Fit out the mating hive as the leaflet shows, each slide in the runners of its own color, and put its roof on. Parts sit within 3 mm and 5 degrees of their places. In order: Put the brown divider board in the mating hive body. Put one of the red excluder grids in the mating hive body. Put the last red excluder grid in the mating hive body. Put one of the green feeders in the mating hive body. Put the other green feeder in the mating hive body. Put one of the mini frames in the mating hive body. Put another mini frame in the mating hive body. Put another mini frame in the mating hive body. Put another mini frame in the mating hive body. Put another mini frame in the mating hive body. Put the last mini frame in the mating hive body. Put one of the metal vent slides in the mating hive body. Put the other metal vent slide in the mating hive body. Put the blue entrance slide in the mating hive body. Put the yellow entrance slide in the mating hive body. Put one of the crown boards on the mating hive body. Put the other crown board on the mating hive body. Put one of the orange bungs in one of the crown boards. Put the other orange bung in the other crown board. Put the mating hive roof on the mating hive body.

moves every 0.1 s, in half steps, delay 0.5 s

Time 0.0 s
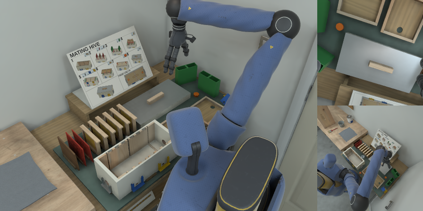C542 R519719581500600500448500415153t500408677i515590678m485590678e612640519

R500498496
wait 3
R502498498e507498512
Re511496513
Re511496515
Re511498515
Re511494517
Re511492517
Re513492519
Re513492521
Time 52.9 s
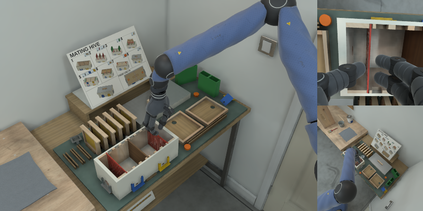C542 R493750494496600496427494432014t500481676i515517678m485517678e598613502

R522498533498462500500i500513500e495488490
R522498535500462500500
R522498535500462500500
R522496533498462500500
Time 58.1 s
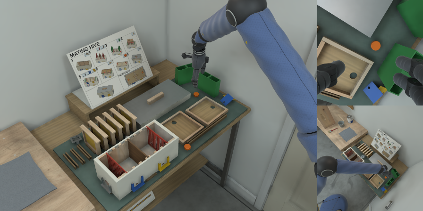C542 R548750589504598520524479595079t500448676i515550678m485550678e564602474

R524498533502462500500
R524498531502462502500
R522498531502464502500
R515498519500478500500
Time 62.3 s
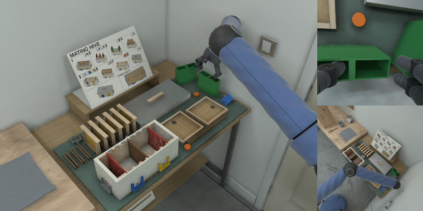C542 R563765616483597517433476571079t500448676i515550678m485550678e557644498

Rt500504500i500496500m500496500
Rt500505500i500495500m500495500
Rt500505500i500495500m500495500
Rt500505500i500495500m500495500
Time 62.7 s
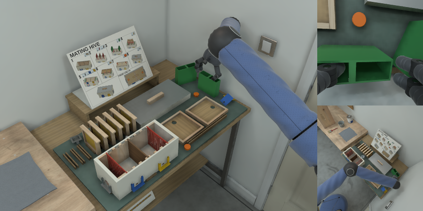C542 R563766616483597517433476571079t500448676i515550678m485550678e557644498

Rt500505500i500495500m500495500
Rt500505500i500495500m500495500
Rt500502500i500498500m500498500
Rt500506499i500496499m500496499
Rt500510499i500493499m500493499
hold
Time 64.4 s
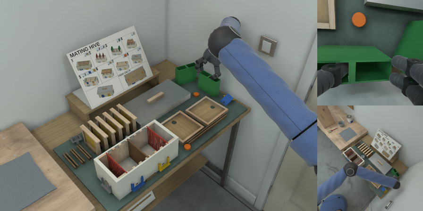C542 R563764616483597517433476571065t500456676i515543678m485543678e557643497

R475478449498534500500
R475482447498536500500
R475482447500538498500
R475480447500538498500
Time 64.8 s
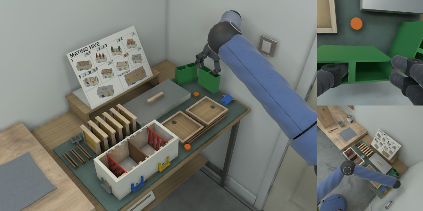C542 R560753611485597519442476578065t500456676i515543678m485543678e553634490

R475480445500538500500
R475482447498538500500
R475482449498536500500
R475482449500536500500
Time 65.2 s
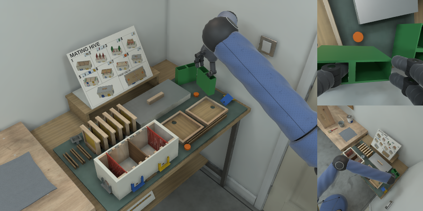C542 R555749601490597522465476591065t500456676i515543678m485543678e546625478

R475482449500538500500
R475482447498538500500
R477482447498536500500
R477480449500536498500
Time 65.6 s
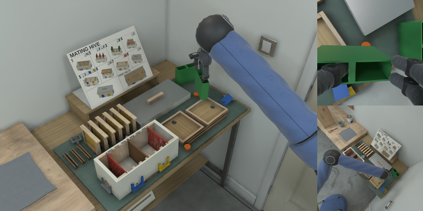C542 R550746591496597524489476596065t500456676i515543678m485543678e540617466

R475482449500538498500
R475482449498538500500e490490471
R477482449498538500500e492490472
R477482449500536500500t500508499i500493499m500493499
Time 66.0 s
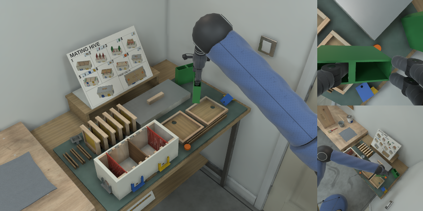C542 R545743580503597524516476596065t500456676i515543678m485543678e537611454

R477482451500536500500t500500502i500498501m500498501
R484488467500524500500t500501502i500497501m500497501
R497494486498510500500t500501502i500497501m500497501
R502498500t500504500i500496500m500496500
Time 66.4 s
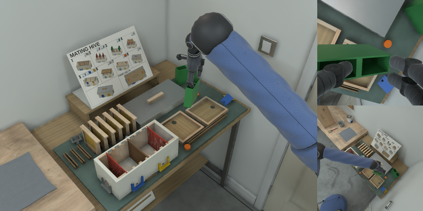C542 R539740569510597522542476588050t500464675i515536677m485536677e535606445

R504498502t500505500i500495500m500495500
Rt500505500i500495500m500495500
Rt500504500i500496500m500495500
Rt500505500i500495500m500495500
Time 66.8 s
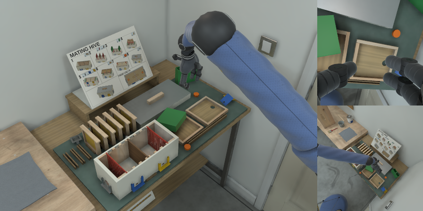C542 R535738561514597520559475577044t500467676i515533678m485533678e536603440

Rt500505500i500495500m500495500
Rm500495500
Rt500504500i500495500m500495500
Rt500505500i500496500m500495500
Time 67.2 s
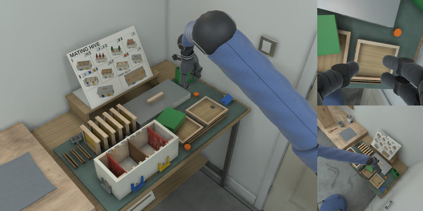C542 R535738561514597519560476577032t500472676i515527678m485527678e536603440

Ri500496500m500495500
Rt500504500i500495500m500495500
Rt500504500m500495500
Rt500504500i500495500m500495500
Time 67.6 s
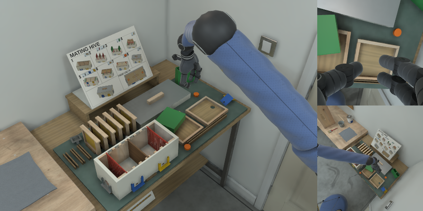C542 R535738561514597519560476577022t500478676i515522678m485521678e536603440

Rt500504500i500495500m500495500
Rt500504500i500495500m500495500
Rt500504500i500495500m500495500
Rt500495500i500504500m500506500
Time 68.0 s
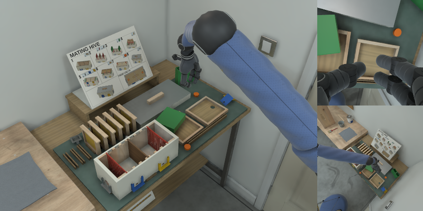C542 R535738561514597519560476577011t500483676i515517678m485516678e536603440

Rt500485500i500514500m500516500
Rt500477500i500521500m500520500
Rt500475500i500526500m500522500
Rt500473500i500528500m500526500
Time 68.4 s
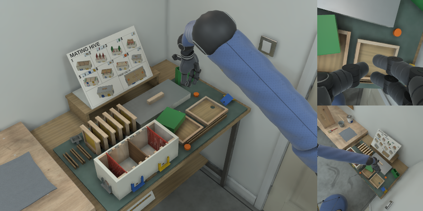C542 R535738561514597519560476577001t500488676i515512678m485510678e536603440

Rt500473500i500529500m500529500
Rt500472500i500529500m500532500
Rt500473500i500528500m500530500
Rt500475500i500522500m500528500
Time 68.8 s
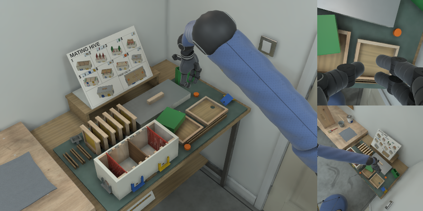C542 R535738561514597519560476577031t500471677i515525678m485524678e536603440

Rt500485500i500518499m500518499
Rt500491499m500510499
Rt500495499
hold
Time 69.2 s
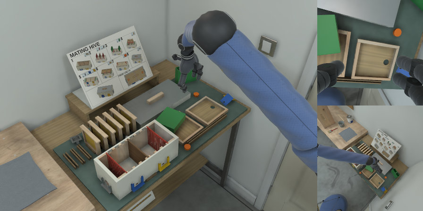C542 R535738561514597519560476577099t500438677i515560679m485559679e536603440

Rt500499500
hold
hold
hold
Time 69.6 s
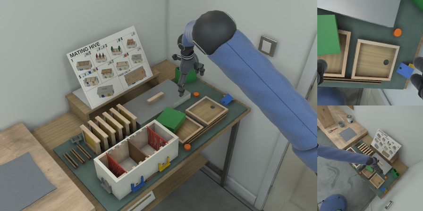C542 R535738561514597519560476577141t500418677i515581678m485581678e536603440

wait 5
R502498498
R500502498498500498500
R496508496496500496500
R486518493492500495500
R477524487490500493500
R475530486488498493500
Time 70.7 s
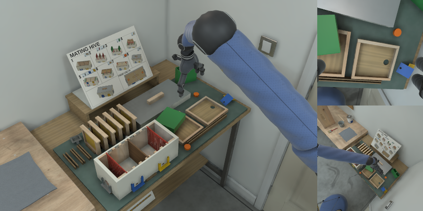C542 R535738561514597519560476577143t500416677i515582678m485582678e536603440

R475530486485498491500
R475532486485498491500
R473532486485498491500
R473532486485498491500
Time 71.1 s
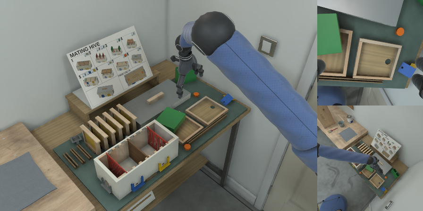C542 R532741560518597515559478578143t500416677i515582678m485582678e535606443

R473532486485500491500
R473532486485500491500
R473532486485498491500
R475532486486498493500
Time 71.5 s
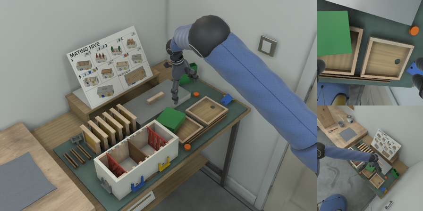C542 R527748556524597505556481581143t500416677i515582678m485582678e534611449

R475532486486500493500
R475532486485500491500
R473534486485498491500
R473534486485498491500
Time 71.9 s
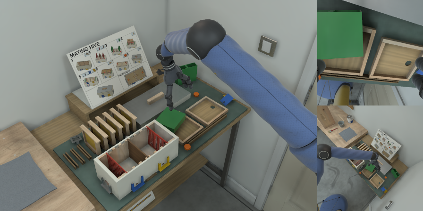C542 R520756553532595495554486583143t500416677i515582678m485582678e533619457

R473534486485500491500
R473532486485500491500
R475532486488498493500
R479526485490498493500
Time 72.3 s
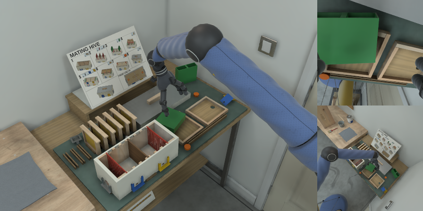C542 R514763550539591486553491585143t500416677i515582678m485582678e533627465

R483520487490500495500
R489514491492500497500
R496508494496500498500
hold
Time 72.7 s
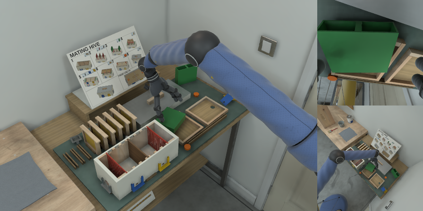C542 R508771547545586477551496586143t500416677i515582678m485582678e534638474

hold
hold
hold
R504502500498500500500
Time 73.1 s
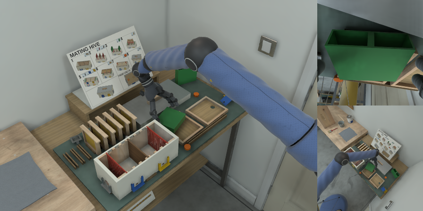C542 R504776545549582472551499586143t500416677i515582678m485582678e535644478

R506508498
R508516498498500498500
R508518496498498498500
R508518496
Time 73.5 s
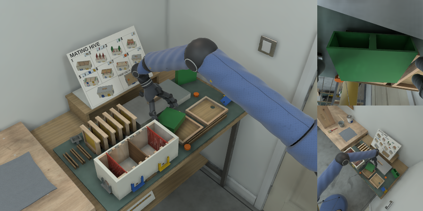C542 R504776544549582472551499586143t500416677i515582678m485582678e535644478

R508514496
R508510496
R506506498
hold
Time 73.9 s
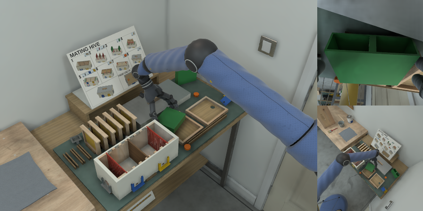C542 R505779544550581470551500586143t500416677i515582678m485582678e535647480

hold
R504496498
hold
hold
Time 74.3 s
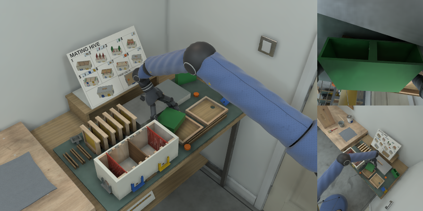C542 R506782544550581470550500586143t500416677i515582678m485582678e534649479

hold
hold
R504496498
hold
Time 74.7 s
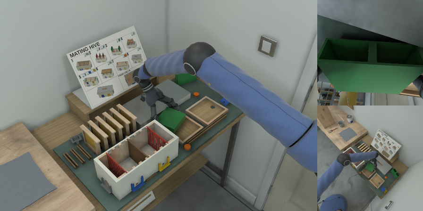C542 R506782544550581470550500586143t500416677i515582678m485582678e534649479

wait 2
Rt500509500i500491500m500492500
Rt500513500i500487500m500488500
Ri500488500m500488500
Rt500498500i500500501m500500501
Rt500505503i500496502m500497502
Rt500515503i500489502m500490502
Rt500522502i500483501m500483501
Ri500483501
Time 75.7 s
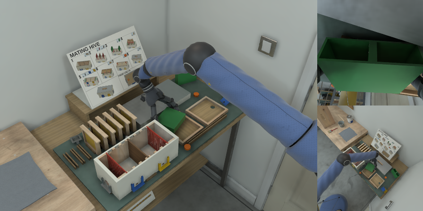C542 R506782544550581470550500586125t500425677i515573678m485573678e534649479

Rt500520501i500482501m500483501
hold
hold
hold
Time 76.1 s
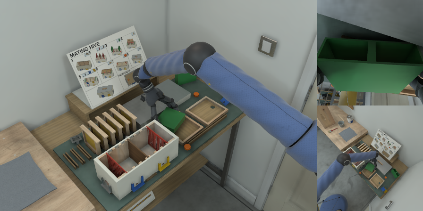C542 R506782544550581470550500586123t500427678i515572679m485572679e534649479

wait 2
R502492498
R504488498
R504478498
R504464500
R504454502500502502500
R508454505504502506500
R517462513509502513500
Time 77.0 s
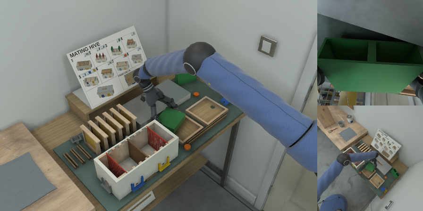C542 R506782544550581470550500586123t500427677i515572678m485572679e534648479

R523470519515504521500
R530476524520506529500
R532480526522506531500
R534482528522506531500
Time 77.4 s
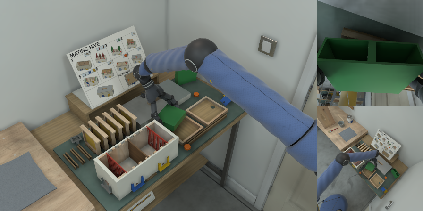C542 R507775544549582470551501586123t500427677i515572678m485572679e536641478

R534482530522506531500
R534482530522506531500
R532482528524506531500
R534484526524506531500
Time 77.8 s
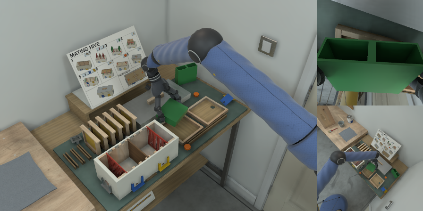C542 R511770549533592479554500584123t500427677i515572678m485572679e538628471

R534484526524506531500
R534486528524506531500
R532486528526506530500
R534490526526506530500
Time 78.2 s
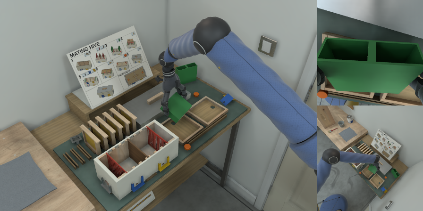C542 R517768556510599493558500581123t500427677i515572678m485572679e541617466

R534492526526506528500e517496515
R534494526526508528500e515502521
R530496526526508528500e520506529
R532500526526506528500e522514537
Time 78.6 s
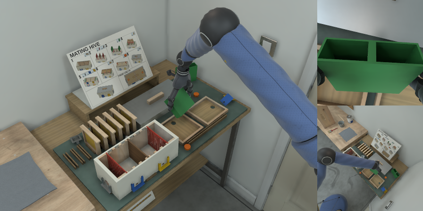C542 R523765562488599510562500579123t500427677i515572678m485572679e546609464

R532504526528506528500
R532508526528506528500
R532514526528506528500
R530520526526506526500
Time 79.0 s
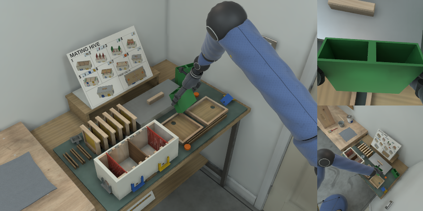C542 R529764570466589532567499574123t500427677i515572678m485572679e550606466

R528526524523506523500
R519520515517504517500
R510510505511502509500
hold
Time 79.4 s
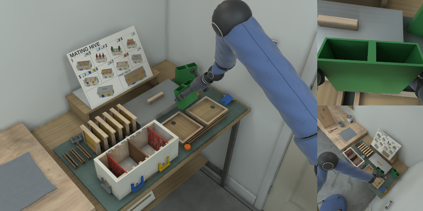C542 R535766576451572549570499571123t500427677i515572678m485572679e556610475

R502496498
hold
R500502500
R498508500498502502500
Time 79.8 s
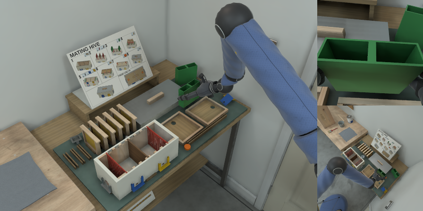C542 R538770580445560559572499569123t500427677i515572678m485572679e559617484

R498512498
R500514498
R502514498
R502514498
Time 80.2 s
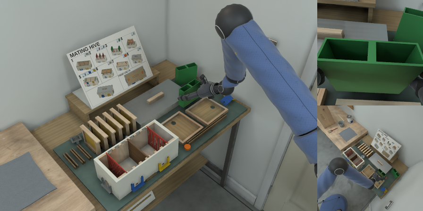C542 R538770580445558559573499569123t500427677i515572678m485572679e559618484

R502512498
R502510498
R502504500
hold
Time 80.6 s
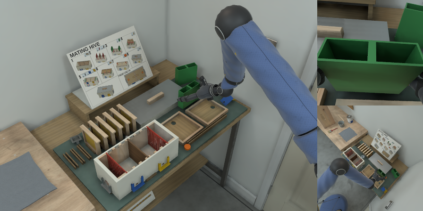C542 R538773580445559559573500568123t500427677i515572678m485572679e559620486

hold
hold
R502498498t500510501i500491501m500491501
Rt500501500i500500501m500500501
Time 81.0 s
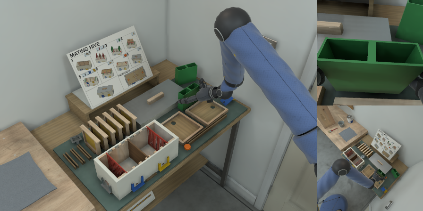C542 R537776580445559559573500568123t500427677i515572678m485572679e559622488

Rt500499500i500502500m500502500
Rt500498500i500503500m500503500
Rt500496500i500503500m500503500
Rt500495501i500507500m500508500
Rt500493500m500506500
hold
Rm500501499
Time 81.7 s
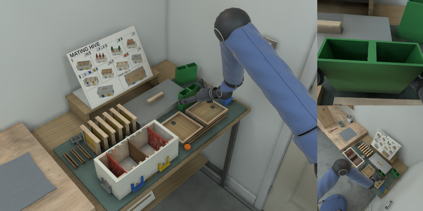C542 R537776580445558560573500568128t500424677i515575678m485575679e559622488

Ri500501500
hold
Rm500501500
hold
hold
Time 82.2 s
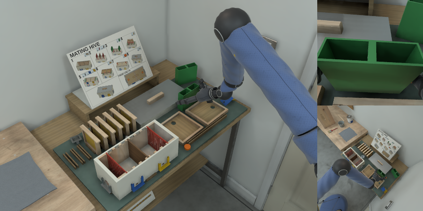C542 R537777580445559559573500568142t500417677i515581678m485581679e559622488

R504494498
R506490496
R508486494
R509480491
R509474489
R511468487
R511460489
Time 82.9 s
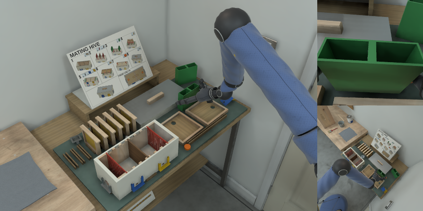C542 R538776580445559560573500568144t500417677i515582678m485582678e559622487

R508450494
R504446498
R502446498
R502454498
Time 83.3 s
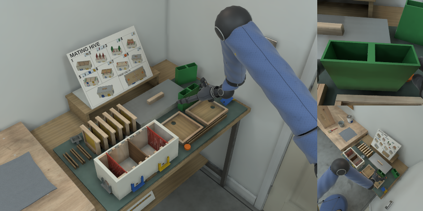C542 R539772578445558559573500568144t500417677i515582678m485582678e559618485

R502466500
R502482500
R502492500
hold
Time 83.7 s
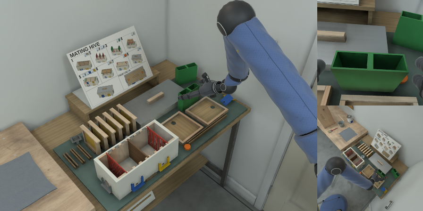C542 R540762577445559560573500568144t500417677i515582678m485582678e560611479

hold
Rt500499500
Rt500497500i500502500m500502500
Rt500494500i500505500m500505500
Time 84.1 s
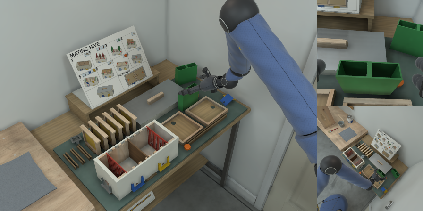C542 R540757577445559559573500568144t500417677i515582678m485582678e560608477

Rt500493500i500507500m500507500
Ri500506500m500506500
hold
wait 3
R502496500498504500500t500508500i500491500m500491500
